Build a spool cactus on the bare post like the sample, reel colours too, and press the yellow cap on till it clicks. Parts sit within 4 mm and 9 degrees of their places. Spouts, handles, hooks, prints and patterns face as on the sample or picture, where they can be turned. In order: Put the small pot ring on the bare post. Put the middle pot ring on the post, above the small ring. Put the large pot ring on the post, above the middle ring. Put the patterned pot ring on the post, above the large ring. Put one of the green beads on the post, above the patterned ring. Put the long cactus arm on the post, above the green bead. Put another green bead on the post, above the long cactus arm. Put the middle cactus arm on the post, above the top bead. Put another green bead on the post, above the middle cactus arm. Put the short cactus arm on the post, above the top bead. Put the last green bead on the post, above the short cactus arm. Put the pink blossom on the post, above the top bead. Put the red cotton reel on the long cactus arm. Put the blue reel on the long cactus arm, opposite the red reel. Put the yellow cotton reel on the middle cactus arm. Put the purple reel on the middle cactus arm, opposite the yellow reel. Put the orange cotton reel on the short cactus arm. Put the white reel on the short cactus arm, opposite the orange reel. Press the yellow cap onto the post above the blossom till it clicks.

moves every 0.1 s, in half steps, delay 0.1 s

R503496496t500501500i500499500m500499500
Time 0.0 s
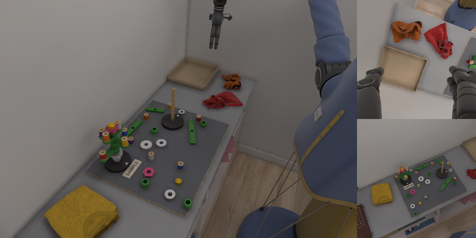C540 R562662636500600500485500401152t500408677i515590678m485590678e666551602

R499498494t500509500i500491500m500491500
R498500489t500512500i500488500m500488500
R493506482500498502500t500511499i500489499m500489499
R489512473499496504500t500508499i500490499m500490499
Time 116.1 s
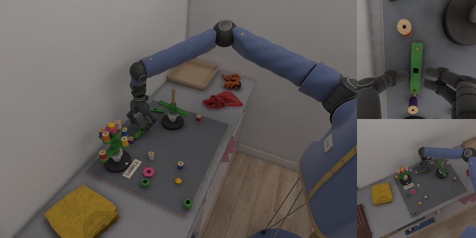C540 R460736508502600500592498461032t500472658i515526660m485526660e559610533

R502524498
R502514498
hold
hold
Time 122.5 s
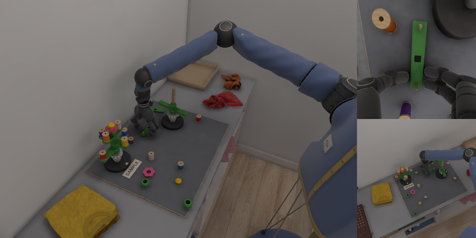C540 R465742504501600499590498456031t500472659i515526660m485526660e561612535

hold
Rt500506500i500495500m500495500
hold
Ri500495500m500495500
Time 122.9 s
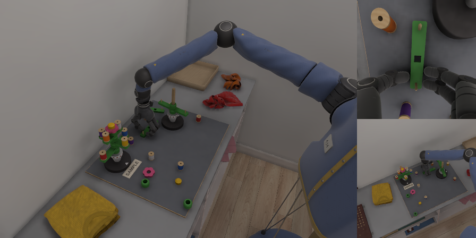C540 R465742504501600499590499456026t500475659i515524660m485524660e561612535

Rt500503500i500495500m500495500
Rt500502500i500495500m500495500
Rt500499499i500499499m500499499
Rt500503497i500496497m500496497
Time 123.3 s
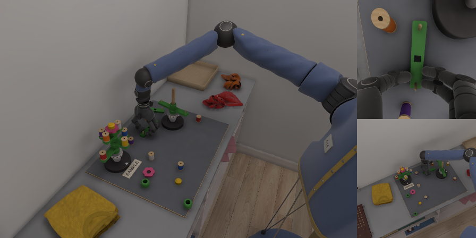C540 R466742504501600499590499456021t500477659i515520661m485520661e561612535

Rt500507495i500495496m500495496
Ri500494497m500494497
Rt500509496i500493497m500493497
hold
R502492498
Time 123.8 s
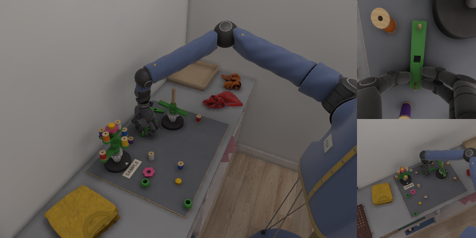C540 R465742504501600499590499456021t500477658i515520660m485520660e561612535

R502484498
R500474498
R501474496
R503482496
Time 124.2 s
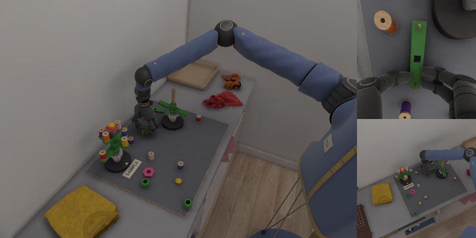C540 R465740504501600499590499456021t500477659i515520660m485520660e561610536

hold
hold
hold
hold
hold
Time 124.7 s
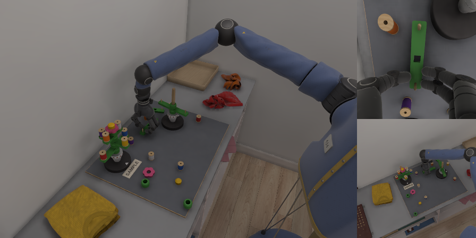C540 R465738504501600499590499456021t500477659i515520660m485520660e562609536

hold
R502484498
R502468498
R506444501
R512424502
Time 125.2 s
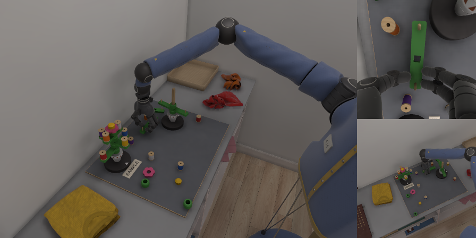C540 R466734504501600499590499456021t500477659i515520660m485520660e562608536

R518404503502502500500e519450506
R524394504502506500500e523444506
R528388505500506500500e529446509
R529392509500506500500e532452512
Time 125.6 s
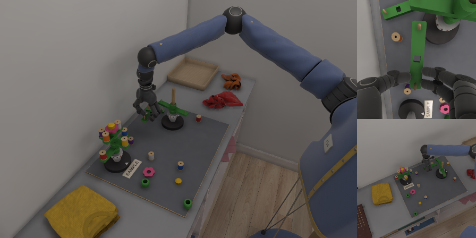C540 R469713505500600500588500453021t500477659i515520660m485520660e568597539

R530392514502506500500e534452512
R536394517502506498500e536454513
R545396521500506498500e543456518
R553404524500506500500e551456522
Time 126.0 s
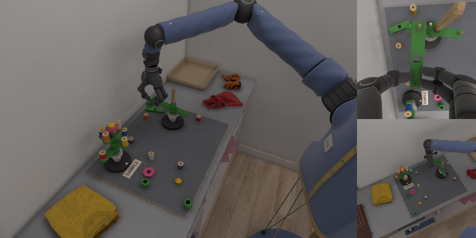C540 R476691509499600500586501449021t500477659i515520660m485520660e578585543

R565422532502506500500e563448524
R573446536e566454527
R567474533500504498500e559464523
R556500527e545480521
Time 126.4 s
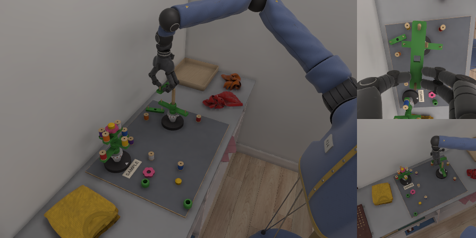C540 R492676517498600501584502446021t500477659i515520660m485520660e596572551

R534512514e524498515
R515514505
R506510499
hold
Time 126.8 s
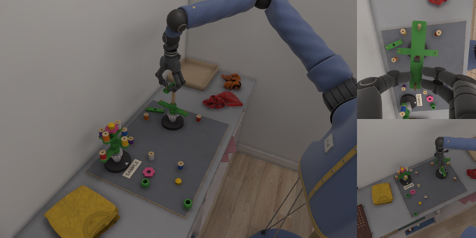C540 R496680520499600501584501446021t500477659i515520660m485520660e599572553

hold
hold
hold
hold
hold
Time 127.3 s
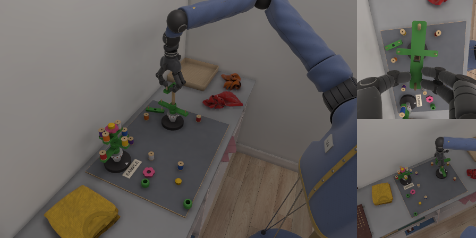C540 R497680520499600501584501446021t500477659i515520660m485520660e599572553

hold
R503500496
R503504496
R503508496
R503508496
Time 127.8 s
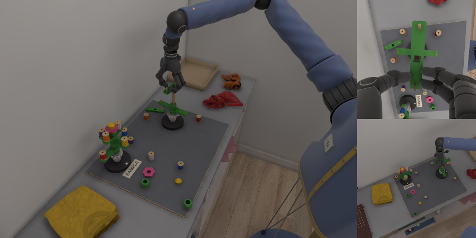C540 R497681520499600501584501446021t500477659i515520660m485520660e599573554

R501510496
R500512498
R500518498
R502528498
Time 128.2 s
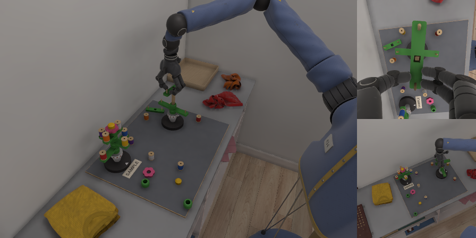C540 R497684520499600501584501446021t500477659i515520660m485520660e599574554

R503544496
R503558496e488530508
R500560498500500502500e488530508
R502556498e488530508
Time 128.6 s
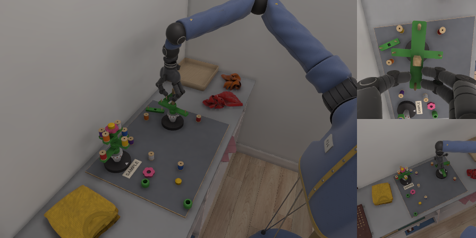C540 R497695520499600501584501446021t500477659i515520660m485520660e597579555

R502546498
R502538498
R503524496
R503512496
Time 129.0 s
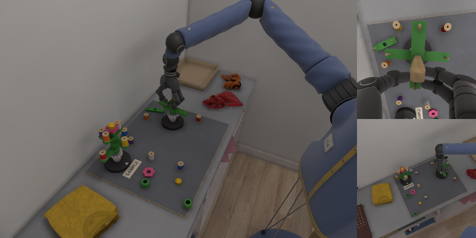C540 R497706520499600500584501445021t500477659i515520660m485520660e595584557

R502502498
R502498498
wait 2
Rt500505497i500497499m500497499
Rt500500501i500499500m500499500
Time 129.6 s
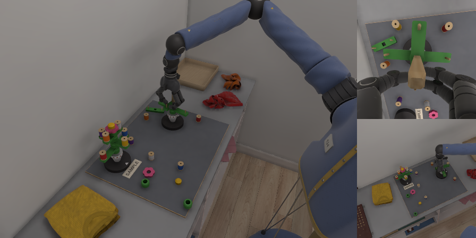C540 R497707520499600501584501446021t500477659i515520660m485520660e595585557

Rt500498500i500502500m500502500
Rt500497500i500503500m500503500
Rt500495500i500506500m500506500
Rt500489501i500512500m500512500
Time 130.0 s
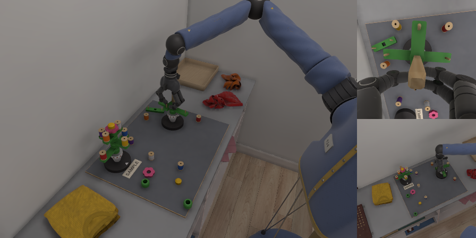C540 R497707520499600501584501445024t500475659i515521660m485521660e595585557

hold
Rt500494500
hold
Rt500500499
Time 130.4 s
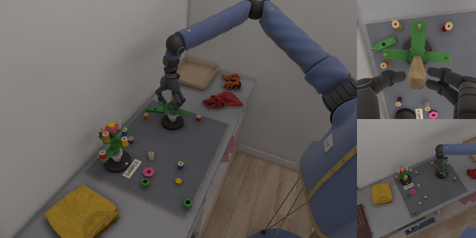C540 R497707520499600500584501445045t500465659i515533660m485533660e595585557

R501492496
R499482492
R498470479
R495462460
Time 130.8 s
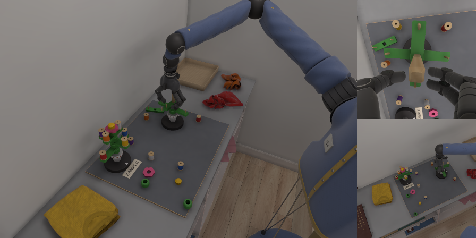C540 R496705519499600500584501445046t500465659i515533660m485533660e595584557

R489462439502502500500
R483472417500504500500e459482460
R479490405500506498500
R480506401500506498500
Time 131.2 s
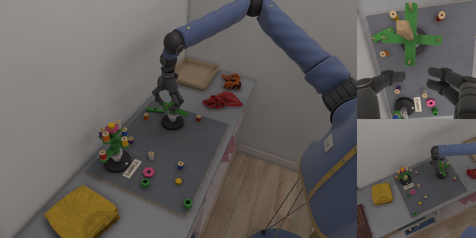C540 R493699505499600501583502444046t500465659i515533660m485533660e590580551

R480520401498506500500
R481526405498508500500e443516457
R481526405498508500500e442514451
R482524401500506500500e442516449
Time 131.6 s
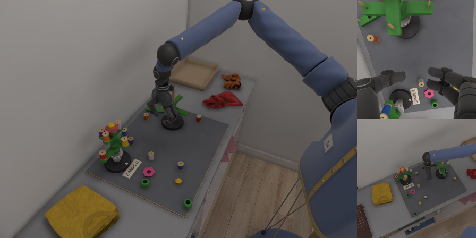C540 R488704481500600501579500439046t500465659i515533660m485533660e574581537

R482524401500506500500e442522449
R480522401498506500500e445522447
R479522403498506500500e447522445
R480520401498506502500e446524441
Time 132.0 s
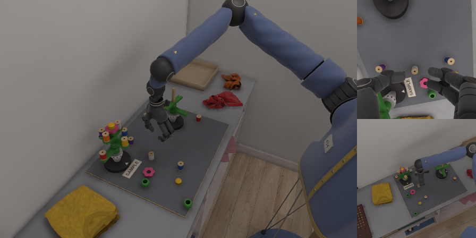C540 R484709462501600501576500435046t500465659i515533660m485533660e565584528

R480520401498506500500e448524440
R480522401498506500500e449526436
R479528403500508500500e449532434
R481534405500508502500e451536434
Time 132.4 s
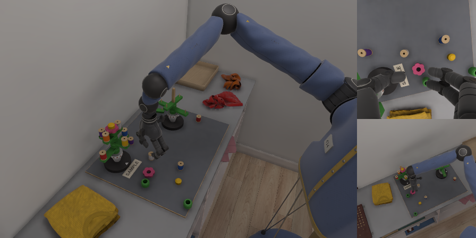C540 R479716439501600500573499431046t500465659i515533660m485533660e551589510

R481542413500506502500e455540437
R485550426498506500500e460544444
R490554443
R492550464500504502500
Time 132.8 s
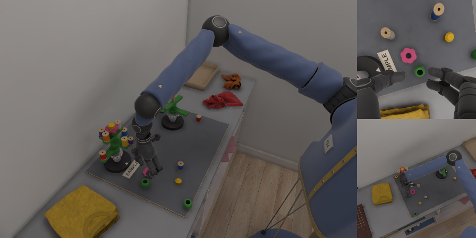C540 R476725424502600499570498428046t500465659i515533660m485533660e544595500

R498540479
R500526490
R501514496
hold
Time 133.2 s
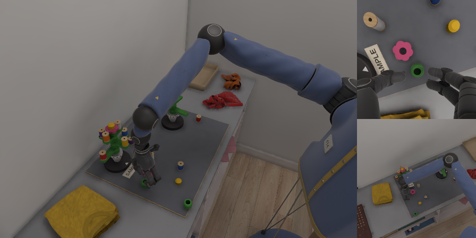C540 R475733420501600500569499427046t500465659i515533660m485533660e540602495

hold
hold
R502498498
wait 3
R501504496
R503514496
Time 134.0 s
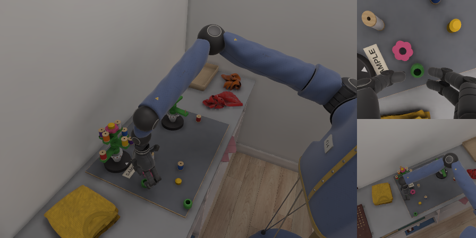C540 R475734420501600499569499427046t500465659i515533660m485533660e540603495

R502524498
R502530498
R502530498
R502524498
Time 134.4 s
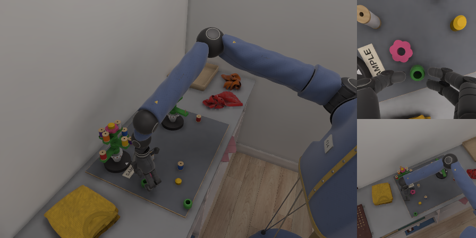C540 R475739420501600499569499427046t500465659i515533660m485533660e539606495

R500514498
R501508496
hold
R502500498
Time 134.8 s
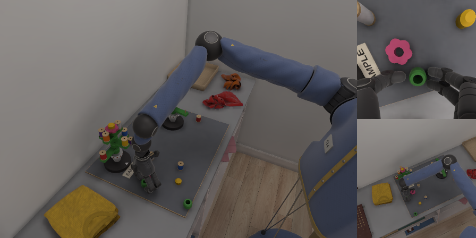C540 R475743420501600499569499427046t500465659i515533660m485533660e539609495

hold
hold
Rt500502500i500496500m500496500
Rt500510500i500488500m500488500
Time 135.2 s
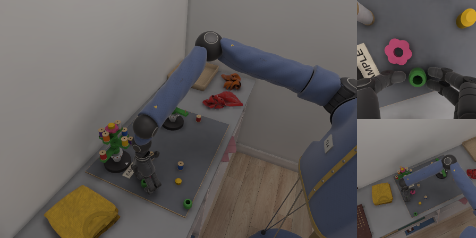C540 R475743420501600499569499427045t500465659i515533660m485533660e539609495

Rt500507500i500489500m500489500
Ri500495500m500495500
Rt500498500
Rt500501499i500499499m500498499
Rt500504497i500496498m500496498
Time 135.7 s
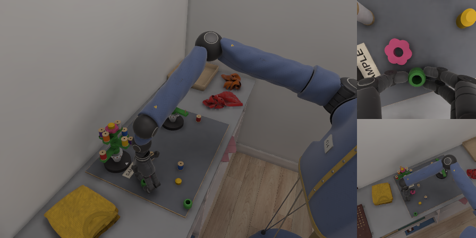C540 R475743420501600499569499427031t500471659i515524660m485524661e539609495

Rt500507497i500495498m500495498
R502494498t500506497
R502484500t500507498i500494498m500493498
R502472502e504484501
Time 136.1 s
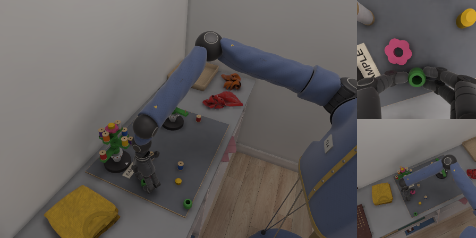C540 R475743420501600499569499427028t500473658i515523660m485523660e539609495

R506452513e510470510
R509434526i500494498e520462526
R514424547500504500500e530458546
R518426568500506498500e538456558
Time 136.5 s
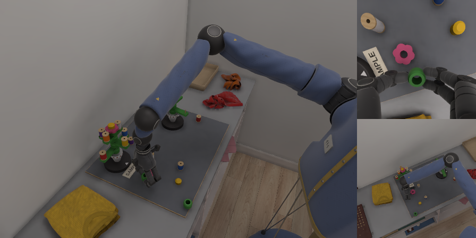C540 R476734423501600499569499427028t500473658i515523660m485523660e542602498

R522428581500506498500
R525436584500506498500
R525440586500508500500
R524442588500508500500e551470564
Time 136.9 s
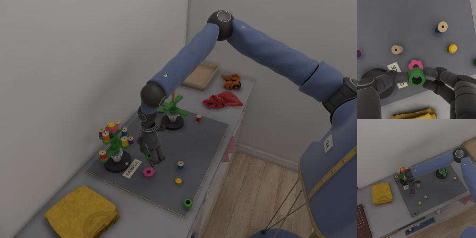C540 R480718442501600499565499424028t500473658i515523660m485523660e554591517

R524442590500506498500e552468558
R524442590500506498500e553474557
R524444590502506498500e553480557
R526444590502506498500e553478553
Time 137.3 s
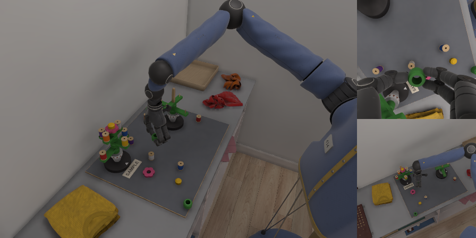C540 R485706462500600498561498421028t500473658i515523660m485523660e567584531

R524442590502508498500e556476549
R524442588502508498500e555480545
R525438586500506500500e555480543
R523436584500506500500e554480538
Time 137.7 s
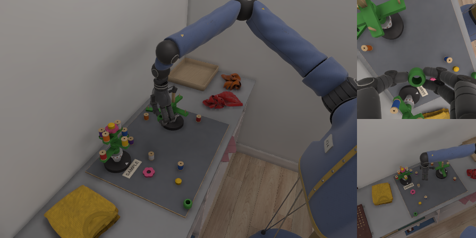C540 R490694483501600499556498417028t500473658i515523660m485523660e581579543

R523436584502506498500e553476532
R525438586502508498500e554458518
R524442588502508500500e556458516
R524450590502506500500e551478524
